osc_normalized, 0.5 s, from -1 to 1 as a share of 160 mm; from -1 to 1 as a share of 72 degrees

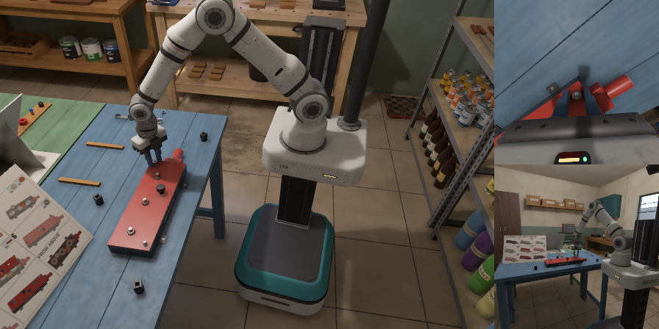R 246 -490 56, -1 0 -100, -91 41 1, 27. Base. Camera 1042 67 898, -70 -19 -68, -27 96 1

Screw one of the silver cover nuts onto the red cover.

[0.000, 0.000, 0.000, 0.000, 0.000, 0.003, 0.82, 0.000, 0.000, 0.000]
